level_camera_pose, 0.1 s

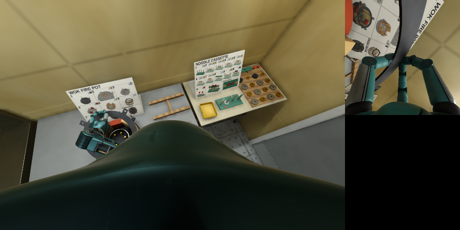R -406 644 304, -27 32 91, -10 -95 30, 7, tips 0 -23 152, 6 3 148, -5 3 149. Base. Camera 911, 0 91 41, 100 0 0
R398661326473532591490405530007t500500500i500500500m500500500 B500500500

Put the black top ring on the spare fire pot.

R398664327474541588487409539010t500536476i489483490m514482488
